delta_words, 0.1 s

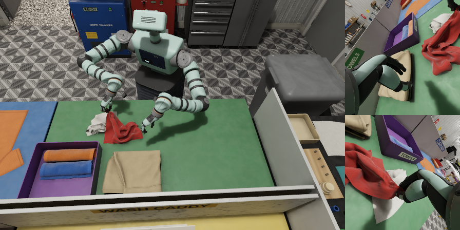R -348 1056 771, 0 100 0, -73 0 -69, 1, tips 14 34 103, 18 46 104, 4 48 104. L -84 982 603, 0 100 0, 79 -1 61, 30, tips 13 -18 104, 18 -61 105, 4 -61 105. Base. Camera 1953, 4 81 58, 100 -5 0

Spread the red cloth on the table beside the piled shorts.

R right 17 near 2 tipaway 0 close 1t501505498i500495498m500499500 L left 1 close 1t500500500i500500500m500500500 B504491494
